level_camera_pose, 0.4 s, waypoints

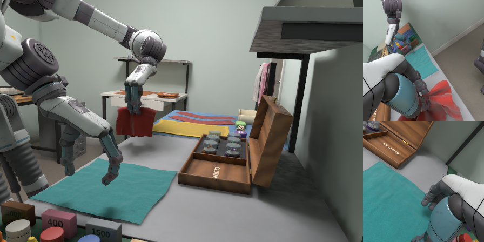R -191 240 524, 0 100 1, 98 0 -19, 75, tips 21 11 153, 30 105 155, 6 106 155. L -162 169 927, 0 100 0, 25 0 97, 0, tips 22 -48 152, 30 -69 154, 5 -67 154. Camera 1096, 1 22 98, 100 -6 0
R452560381500600501598500481075t500500500i500500500m500500500 L459542482500600500525500597000t500500500i500500500m500500500

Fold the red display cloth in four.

Rt500501500 Lt500491497i500507498m500504498
